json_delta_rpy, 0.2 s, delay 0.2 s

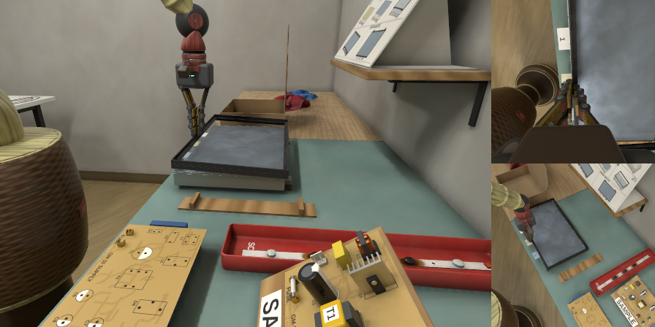R 515 90 77, -2 2 -100, 93 -36 -2, 2. Base. Camera 455 -744 300, 22 90 -37, 97 -23 0

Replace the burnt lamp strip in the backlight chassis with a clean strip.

{"arm": {"position": {"x": 1.0, "y": 4.3, "z": -4.4}, "rotation": {"roll": -0.5, "pitch": 0.1, "yaw": 0.0}, "grip": 0.00}}
